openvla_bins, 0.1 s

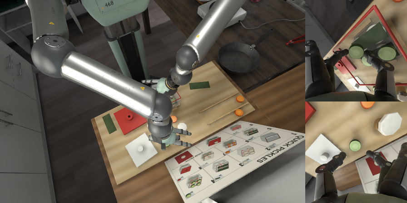R 56 169 671, 14 43 89, 99 -4 -14, 52, tips 0 -35 145, 23 103 129, 0 34 147, -23 100 132. L 29 -37 772, -33 26 91, 88 43 20, 37, tips 0 28 145, 23 -96 135, 0 -26 147, -23 -96 135. Base. Camera 761, -10 -43 -90

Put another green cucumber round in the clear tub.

129 130 133 128 126 127 106 128 128 128 128 128 128 128 128 128 128 128 128 127 129 130 128 128 128 45 128 128 128 128 128 128 128 128 128 128 128 128 128 128 128
